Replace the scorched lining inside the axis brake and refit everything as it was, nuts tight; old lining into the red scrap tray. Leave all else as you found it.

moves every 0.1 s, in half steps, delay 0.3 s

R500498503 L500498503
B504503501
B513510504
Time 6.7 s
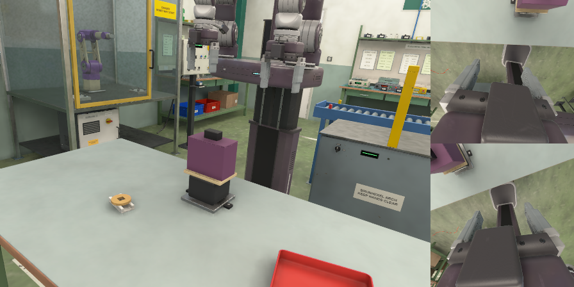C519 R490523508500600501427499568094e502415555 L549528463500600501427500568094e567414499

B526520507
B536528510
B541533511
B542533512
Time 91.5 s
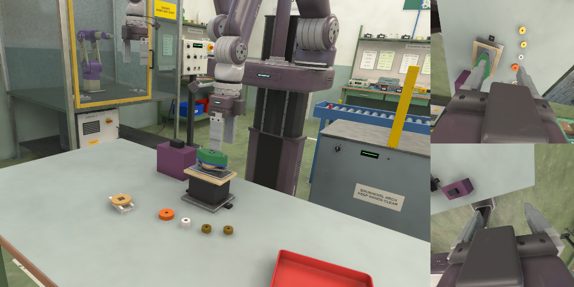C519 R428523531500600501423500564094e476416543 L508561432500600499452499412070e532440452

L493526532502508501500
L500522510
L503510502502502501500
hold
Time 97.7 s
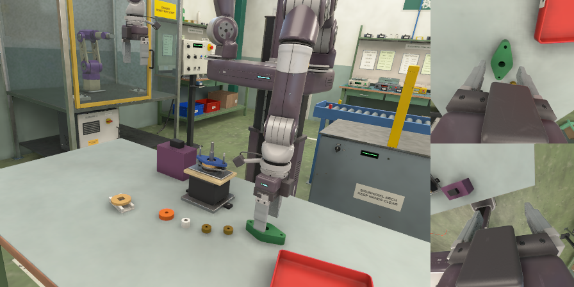C519 R428523531500600501423500564094e477417543 L539596405499600500443499418070e548472424

L459420549
L450430560
L445438566
L444442568
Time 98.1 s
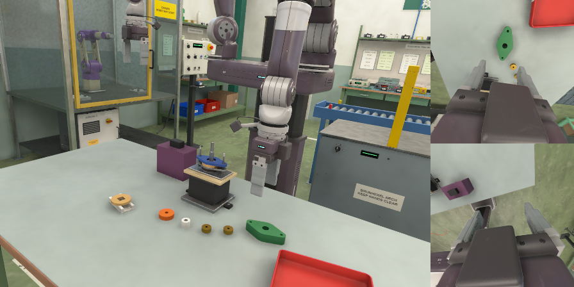C519 R428523531500600501423500564094e477417543 L533577411500600499443499418070e545454432

L442446571
L439454574
L437468577
L433486579
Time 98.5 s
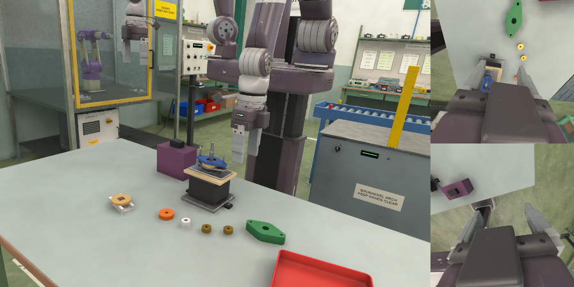C519 R428523531500600501423500564094e477417543 L521564426500600499443499418070e539442446

L440508570
L455532554
L474544533
L492538514
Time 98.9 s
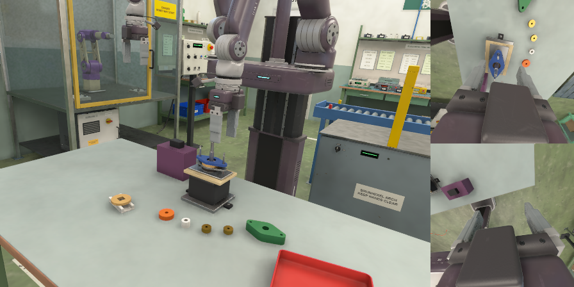C519 R428523531500600501423500564094e477417543 L507561441500600499443500418070e531440457

L499524504
L503510502
hold
hold
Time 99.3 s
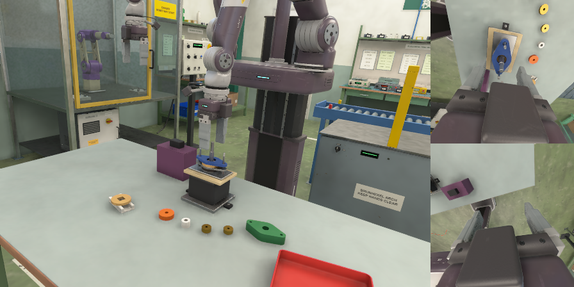C519 R427523531500600501423500564094e477417543 L503569446500600500443500418070e525446458

hold
hold
L501508498
L503518500
L503528500
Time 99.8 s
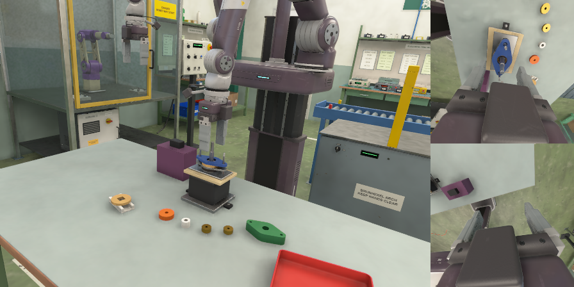C519 R428523531500600501423500564094e477417543 L503570446500600500443500418070e525447458

L502536501
L502542501
L503540500
L503532500
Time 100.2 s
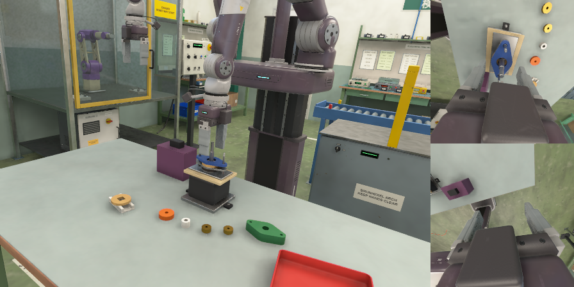C519 R428523531500600501423500564094e477417543 L503574446500600500443500418070e523452457

L503520500
L503510502
hold
hold
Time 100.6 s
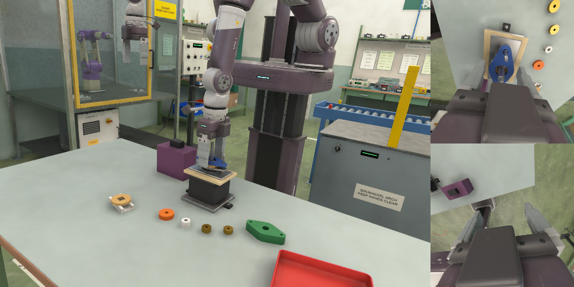C519 R428523531500600501423500564094e477417543 L503583446500600500443500418070e520459455

L503498500500500500470
hold
hold
hold
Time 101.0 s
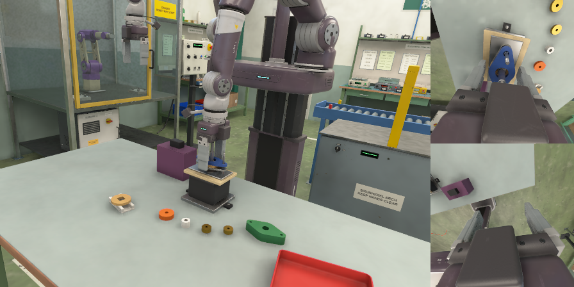C519 R428523531500600501423500564094e477417543 L503584446500600500443500418070e520459455

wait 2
L503486500
L503470500
L503450500
L503436500
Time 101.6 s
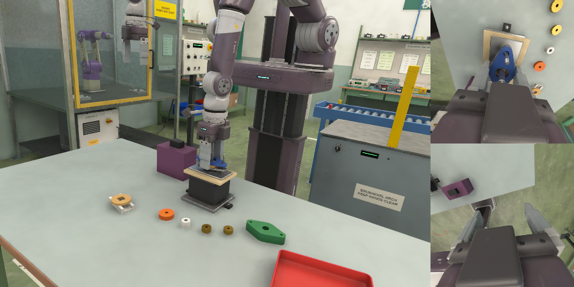C519 R428523531500600501423500564094e477417543 L504583446500600500443500418053e521458456

L502426501
L502428497
L505440481
L509454459
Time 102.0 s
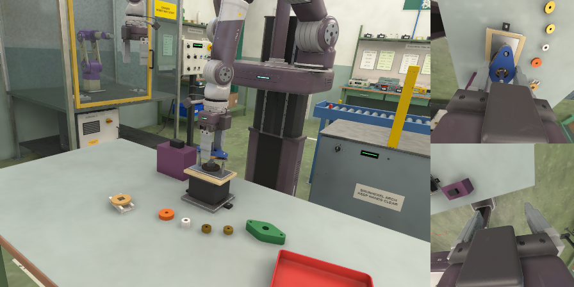C519 R428523531500600501423500564094e477417543 L504572446500600500443500418053e525447458

L517472430
L523492406
L523510396
L523524396
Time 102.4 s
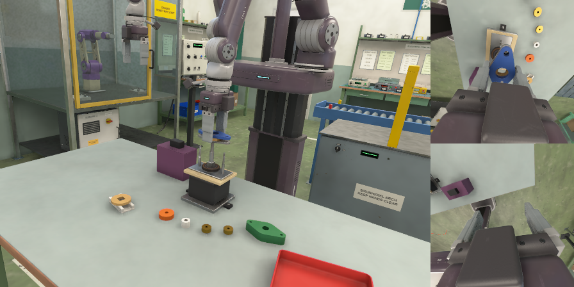C519 R428523531500600501423500564094e477417543 L505561440500600500443500418053e531441455

L522540403
L522550408
L521556412
L521558412
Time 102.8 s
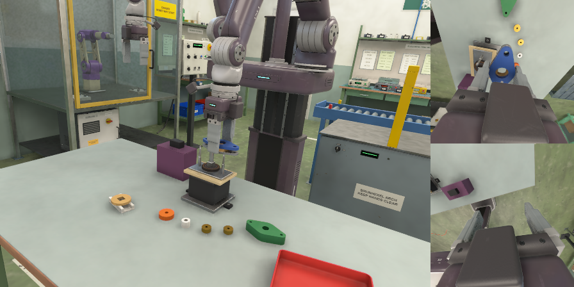C519 R428523531500600501423500564094e477417543 L509565418500600501443501418053e534449441

L521560412
L520562416
L518572425
L514582440
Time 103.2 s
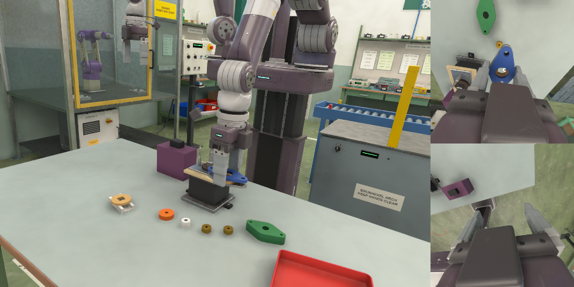C519 R428523531500600501423500564094e477417543 L513578398500600501443501418053e537466429

L507590465
L502590484
L501572496
L502550501
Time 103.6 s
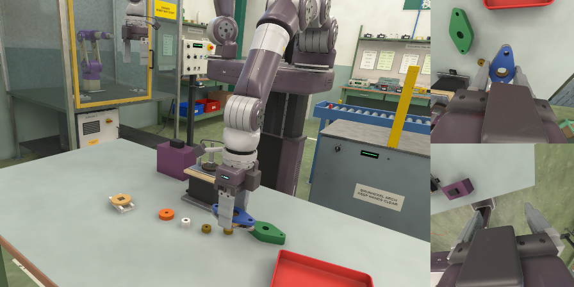C519 R428522531500600501423500564094e477417543 L516595383500600501443501418053e540488423

L500530503
L500518503
L500508503
hold
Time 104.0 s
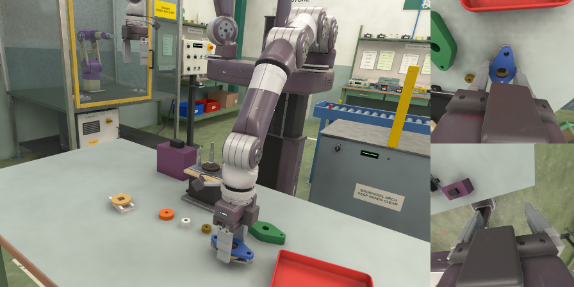C519 R428523531500600501423500564094e477417543 L516609382500600501443501418053e541502424

hold
L500500503500500500517
hold
hold
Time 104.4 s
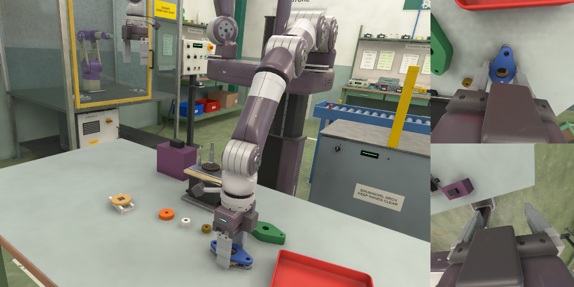C519 R428523531500600501423500564094e477417543 L516611382500600500443500418053e541504424

hold
L502492501
L502480501
L502460501500502500500
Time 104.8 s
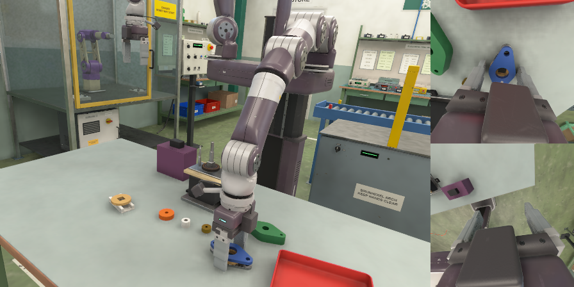C519 R428523531500600501423500564094e477417543 L516611382500600500443500418070e541504424

L502436501500504500500
L501416506500508500500
L499406517500512500500
L496408535500512500500
